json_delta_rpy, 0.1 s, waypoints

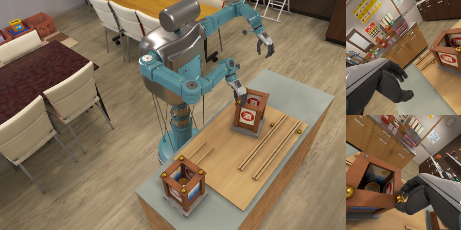R 459 24 1054, -1 1 -100, 96 -27 -1, 18, tips 14 31 124, 23 65 125, 6 64 125. L 401 361 1154, 0 -1 -100, -100 0 0, 35, tips 15 -22 124, 24 -72 125, 6 -71 125. Base. Camera 986 -939 2101, -52 45 -73, 73 68 -10

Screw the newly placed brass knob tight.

{"right": {"position": {"x": 0.3, "y": 0.0, "z": 0.3}, "rotation": {"roll": -0.5, "pitch": 0.0, "yaw": -39.8}, "grip": 0.03, "thumb": {"thumb_x": 2.1, "thumb_y": 7.5, "thumb_z": -2.1}, "index": {"index_x": -0.7, "index_y": -4.3, "index_z": -0.9}, "middle": {"middle_x": 0.1, "middle_y": -2.9, "middle_z": -1.0}}, "left": {"position": {"x": 0.0, "y": -0.6, "z": -0.1}, "rotation": {"roll": -0.1, "pitch": 0.0, "yaw": 0.0}, "thumb": {"thumb_x": 0.1, "thumb_y": 0.6, "thumb_z": -0.1}, "index": {"index_x": 0.0, "index_y": 0.1, "index_z": 0.0}, "middle": {"middle_x": 0.0, "middle_y": -0.5, "middle_z": 0.1}}, "base": {"forward": 0.1, "left": 0.2, "turn_left": 0.0}}
